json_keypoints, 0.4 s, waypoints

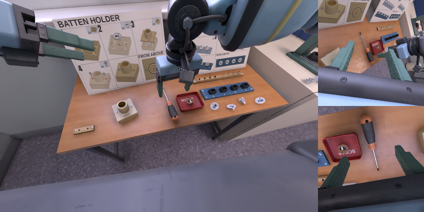R 464 -91 142, -1 -1 -100, -15 99 -1, 88. L 494 141 282, 45 -70 -56, -43 -71 56, 62. Camera 224 -9 426, 54 -7 -84, -12 -99 0
{"right": {"points": [465.2, -90.2, 262.3, 472.6, -144.3, 142.7, 456.0, -38.1, 141.9]}, "left": {"points": [440.4, 224.8, 348.2, 476.5, 111.5, 304.3, 511.5, 169.8, 258.8]}}

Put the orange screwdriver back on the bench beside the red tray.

{"right": {"points": [464.5, -90.0, 264.3, 471.7, -144.2, 144.8, 455.1, -38.0, 143.9]}, "left": {"points": [440.6, 224.5, 348.0, 476.6, 111.2, 304.0, 511.5, 169.5, 258.5]}}
